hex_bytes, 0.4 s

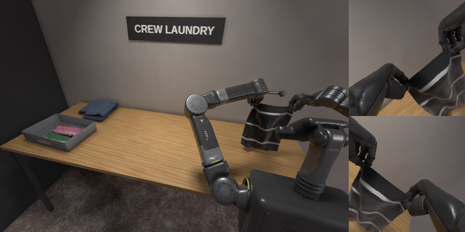R 642 393 766, -2 94 33, 13 -32 94, 0, tips 15 48 121, 19 57 125, 4 55 124, -13 51 122, -28 54 109. L 479 392 818, 20 94 26, -41 32 -85, 0, tips 10 -52 119, 19 -55 125, 3 -59 128, -12 -49 122, -28 -51 109. Base. Camera 733, 1 50 87, 100 -2 0

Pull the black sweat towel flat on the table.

8107EF7EB800800800FFF8008008008008008008008008008008008008008008007F78167E7800800800FFF800800800800800800800800800800800800800800800800800800
